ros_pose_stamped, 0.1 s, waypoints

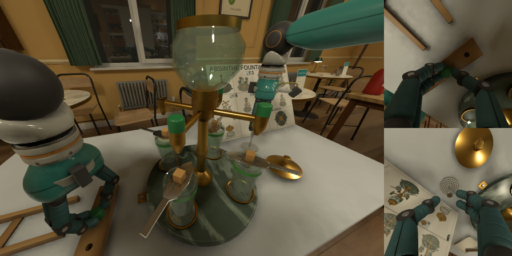R 582 -207 97, 0 0 -100, -91 42 0, 30, tips 0 -24 145, 12 23 147, -12 23 147. L 332 191 36, -1 0 -100, 90 -43 -1, 11, tips 0 14 144, 12 -14 145, -12 -15 146. Base. Head 1 30. Camera 198 2 301, 87 2 -50, 2 -100 0
right_pose: {position: {x: 0.5818, y: -0.2070, z: 0.0967}, orientation: {x: 0.538, y: -0.843, z: 0.001, w: 0.000}}
right_gripper: {position: 0.0296}
right_thumb: {thumb_x: 0.0000, thumb_y: -0.0237, thumb_z: 0.1453}
right_index: {index_x: 0.0115, index_y: 0.0229, index_z: 0.1466}
right_middle: {middle_x: -0.0115, middle_y: 0.0232, middle_z: 0.1470}
left_pose: {position: {x: 0.3322, y: 0.1913, z: 0.0361}, orientation: {x: -0.846, y: -0.534, z: 0.001, w: 0.003}}
left_gripper: {position: 0.0109}
left_thumb: {thumb_x: 0.0000, thumb_y: 0.0139, thumb_z: 0.1439}
left_index: {index_x: 0.0115, index_y: -0.0136, index_z: 0.1455}
left_middle: {middle_x: -0.0115, middle_y: -0.0147, middle_z: 0.1460}
base: {forward: 0.0000, left: 0.0000, turn_left: 0.000}
head: {pan: 0.017, tilt: 0.523}

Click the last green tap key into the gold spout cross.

right_pose: {position: {x: 0.5822, y: -0.2073, z: 0.0976}, orientation: {x: 0.539, y: -0.843, z: 0.001, w: 0.000}}
right_gripper: {position: 0.0297}
right_thumb: {thumb_x: 0.0000, thumb_y: -0.0234, thumb_z: 0.1452}
right_index: {index_x: 0.0115, index_y: 0.0232, index_z: 0.1465}
right_middle: {middle_x: -0.0115, middle_y: 0.0236, middle_z: 0.1469}
left_pose: {position: {x: 0.3385, y: 0.1856, z: 0.0840}, orientation: {x: -0.846, y: -0.533, z: -0.002, w: 0.001}}
left_gripper: {position: 0.0000}
left_thumb: {thumb_x: 0.0000, thumb_y: 0.0029, thumb_z: 0.1400}
left_index: {index_x: 0.0115, index_y: -0.0053, index_z: 0.1422}
left_middle: {middle_x: -0.0115, middle_y: -0.0037, middle_z: 0.1420}
base: {forward: 0.0001, left: -0.0001, turn_left: 0.000}
head: {pan: 0.020, tilt: 0.523}
